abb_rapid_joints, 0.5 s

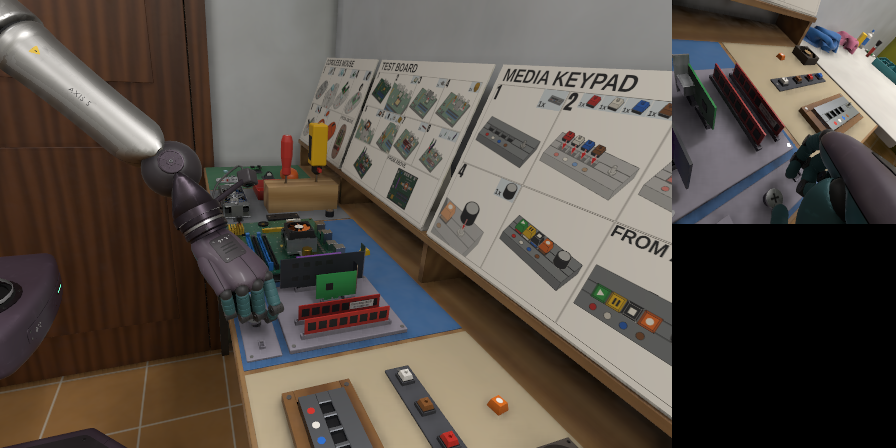R joints -10 12 -32 118 -33 22 71, 476 -188 21, 12 7 -99, 50 -87 0, 16, tips 17 25 106, 17 68 107, 6 44 74, -10 40 65, -21 39 59. Torso joints 506. Base. Camera 404 -673 372, 34 86 -38, 94 -34 6
MoveAbsJ [-10.2,12.1,-32.4,117.7,-32.7,21.6,70.8], vmax, fine, tool0;
g_MoveTo 16.3;
Set_thumb [16.8,24.6,105.8];
Set_index [17.4,68.3,106.7];
Set_middle [6.3,43.5,73.5];
Set_ring [-9.9,40.4,65.5];
Set_little [-21.0,39.0,58.9];
Set_torso [506.1];
Set_base [0.0,0.0,0.0];

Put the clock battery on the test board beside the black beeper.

MoveAbsJ [-10.7,13.1,-32.7,118.2,-33.2,20.6,71.9], vmax, fine, tool0;
g_MoveTo 18.3;
Set_thumb [16.8,23.6,106.7];
Set_index [17.2,70.3,107.7];
Set_middle [7.0,43.5,74.0];
Set_ring [-10.1,40.4,66.3];
Set_little [-20.5,39.0,59.4];
